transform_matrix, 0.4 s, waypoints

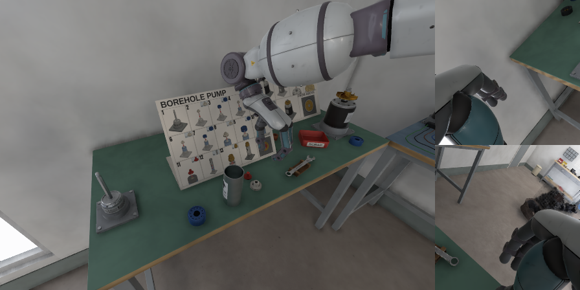R 700 -122 149, -6 -4 -100, -71 -70 7, 36, tips 21 30 153, 34 86 155, 9 86 155. L 397 563 170, -1 0 -100, -98 -18 1, 119, tips 21 14 152, 30 -130 154, 6 -130 154. Base. Camera 252 6 493, 80 6 -60, 7 -100 0
right matrix: 0.698 -0.714 -0.057 0.700 -0.716 -0.697 -0.040 -0.122 -0.011 0.069 -0.998 0.149; gripper: 0.036; thumb: 0.021 0.030 0.153; index: 0.034 0.086 0.155; middle: 0.009 0.086 0.155
left matrix: 0.180 -0.984 -0.009 0.397 -0.984 -0.180 -0.003 0.563 0.002 0.009 -1.000 0.170; gripper: 0.119; thumb: 0.021 0.014 0.152; index: 0.030 -0.130 0.154; middle: 0.006 -0.130 0.154
base: 0.000 0.000 0.000

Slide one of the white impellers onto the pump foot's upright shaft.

right matrix: 0.292 -0.953 -0.078 0.692 -0.956 -0.293 -0.005 -0.112 -0.018 0.076 -0.997 0.135; thumb: 0.022 0.030 0.153
left thumb: 0.021 0.013 0.152
